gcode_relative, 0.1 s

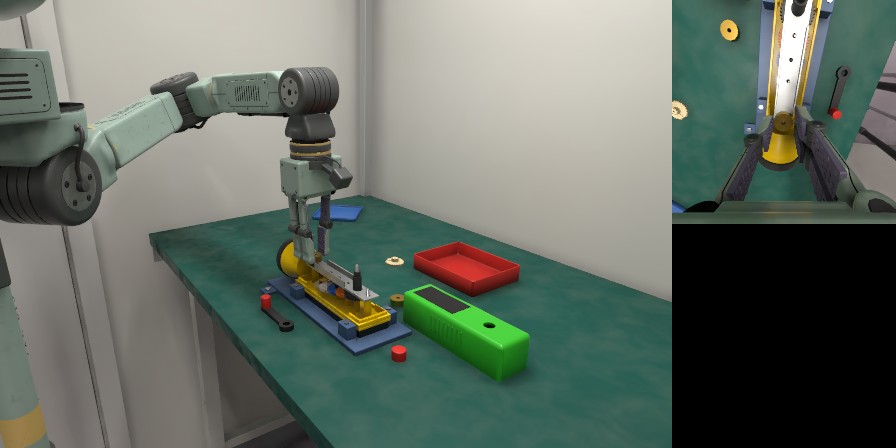R 529 -221 88, 0 0 -100, -98 18 0, 26. Base. Camera -29 -739 376, 73 61 -31, 64 -77 -2

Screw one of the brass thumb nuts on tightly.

G4 P0
